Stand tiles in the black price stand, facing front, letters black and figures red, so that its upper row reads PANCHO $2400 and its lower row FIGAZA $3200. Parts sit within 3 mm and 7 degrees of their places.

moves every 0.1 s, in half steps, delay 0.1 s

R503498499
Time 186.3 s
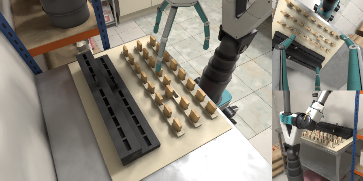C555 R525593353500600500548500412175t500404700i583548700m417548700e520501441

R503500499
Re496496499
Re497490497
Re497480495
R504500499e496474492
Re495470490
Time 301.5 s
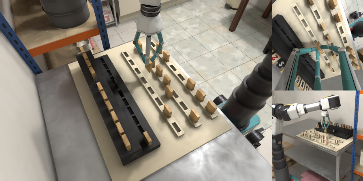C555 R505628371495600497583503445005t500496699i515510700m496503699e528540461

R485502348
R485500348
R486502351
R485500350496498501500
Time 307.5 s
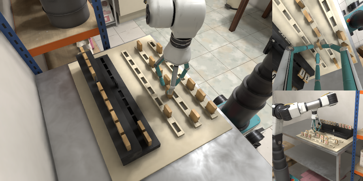C555 R526639351494600497581503441034t500477699i521512699m480512699e521539437

hold
hold
hold
R502510501t500505500i496497500m504498500
R502522501
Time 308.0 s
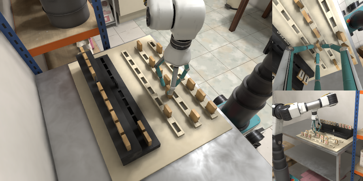C555 R526640351494600497581503441034t500477699i520512699m480512699e521539437

R504528501t500505500i496497500m504498500
R502522501t500505500i496498500m504498500
R502514501t500505500i496498500m504498500
Rt500505500i496498500m504497500
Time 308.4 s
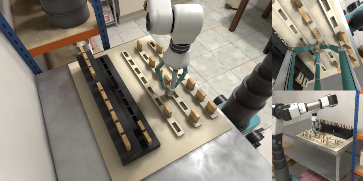C555 R526644351494600497581503441020t500485699i515508699m486509699e520541436

Rt500505500i499500500m504497500
R501498498t500499500m504498500
Rt500498500m505498500
Ri499499500m505498500
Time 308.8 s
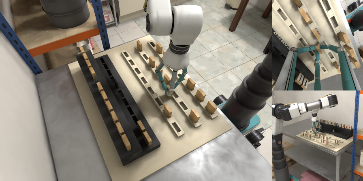C555 R526645351494600497581503441015t500487700i515509700m490505700e520542436

Rm505498500
Rt500503499i495497498m504498498
R503496499t500508497i488493495m510495495
R503490499t500513495i482490493m515492492
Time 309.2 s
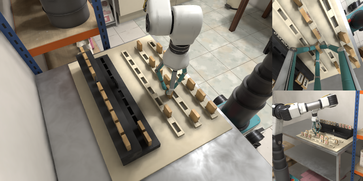C555 R526645351494600497581503441012t500488699i515508700m493503699e520542436

R503470499t500512496i481490493m516493493
R499448496t500509497i481489492m514496494
R486424485
R470412469499498502500
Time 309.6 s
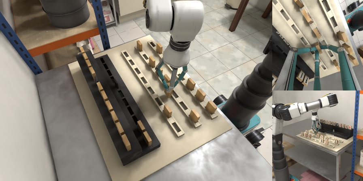C555 R525640351494600497581503441006t500492697i513508699m495500697e520541437

R447420448498498499500m515497495e503470476
R428440429498496499500
R411466415498496499500
R403484408497494501500
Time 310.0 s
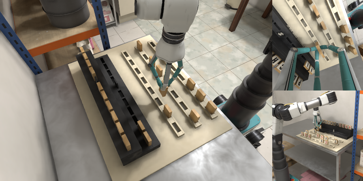C555 R517629344494600497582503442006t500492697i514508699m495500698e521536434

R399500407
R401508408496494501500i482488493m515498495
R411520417
R424526428
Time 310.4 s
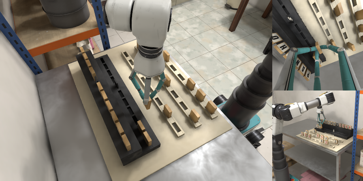C555 R501629330495600495583502445006t500492697i514508699m495500698e519539421

R449534450497498503500
R472536470i482488492m515499494
R487528488
hold
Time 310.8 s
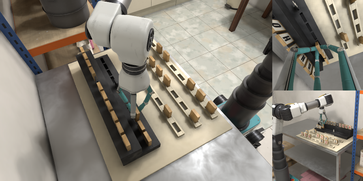C555 R493634322495600494584501446006t500492697i514507699m495500698e519544411

R501506498
hold
hold
Rt500507498i481489492m515500495
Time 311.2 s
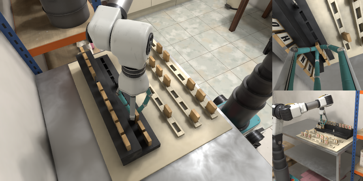C555 R492636322494600494584502446006t500492697i514507699m496500698e519545411

hold
R504500501504500495500t500508497i481490493m514494494
R504504501506500489500
R504510499506500487500
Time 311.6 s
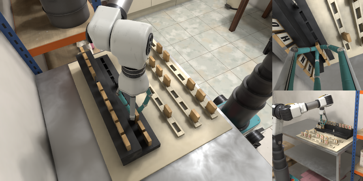C555 R492636322495600495584501446006t500492697i514507699m495500698e519545411

R504512499
R504514499
R504512501
R504514499t500509497i483489493m515496494
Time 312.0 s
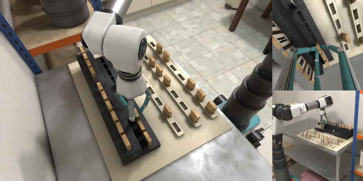C555 R493638322500600497584498446006t500492697i514508699m495499698e519548409

R503514499
R503512499
R502508501
hold
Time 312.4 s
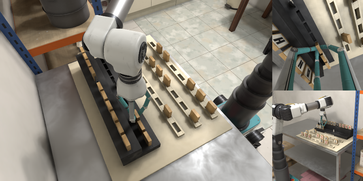C555 R493641322500600497584498446006t500492697i514507699m495500698e518549408

hold
R503500499t500507497i485491494m513497495
R501500498t500503499i494496498m505499498
Rt500499500i501500500m499500500
Ri501500500m499500500
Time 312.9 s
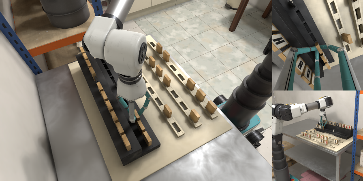C555 R493641322500600497584498446007t500492697i515508699m495500698e518549408

R503498499t500498500i501500500m499501500
R503492499t500498500i501501500m498501500
R504470501t500495500i503502500m496503500
R506446506t500489501i507505500m488509501
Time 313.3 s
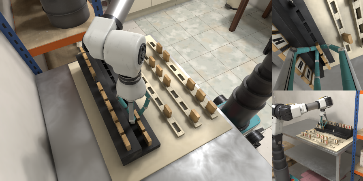C555 R493641322500600497584498446012t500490697i517509700m493501698e518549408

R516428530t500490502i505504500m488509502e501456536
R530426558t500493501i501501499
R542442591501500503500t500497501i498499500
R554464616m499502500
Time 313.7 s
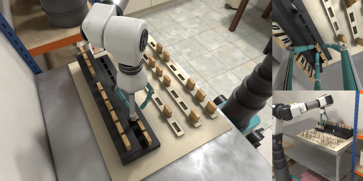C555 R494633325500600497584498446033t500478699i522513700m481510700e519544413

R559486630501500503500
R562498635
R564506636499502502500
R564510636501502503500
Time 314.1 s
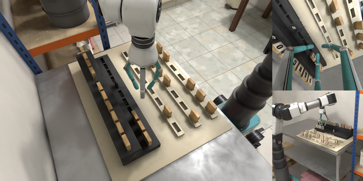C555 R502629343498600497584500446034t500477700i520512700m480512700e520539432

R564510636
R563510638501500503500e545508636
R564510636
R564510636501500503500
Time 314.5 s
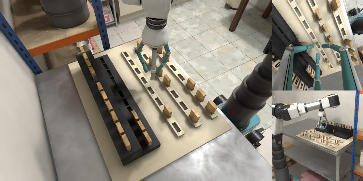C555 R511631364496600496584501445034t500477700i520512700m480512700e525540453

R564512636
R565516634501502503500
R561520626
R554526614
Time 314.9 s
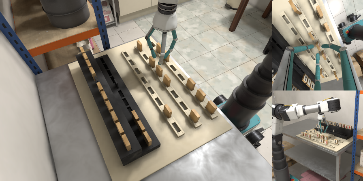C555 R521633385495600496583502445034t500477700i520512700m480512700e535544475

R541534582502500501500
R526538550
R514530523
hold
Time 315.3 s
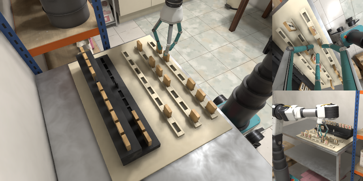C555 R528638400494600496583503444034t500477700i520512700m480512700e546551489

R504506501
hold
hold
hold
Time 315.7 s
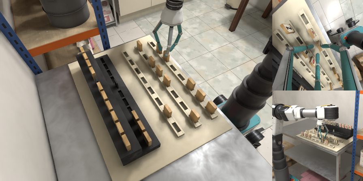C555 R528640402494600497583503445034t500477700i520512700m480512700e547552490

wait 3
R503496499
hold
hold
R503510499t500505500i495497500m505497500
R503522499500502500500
R503526499t500505500i495497500
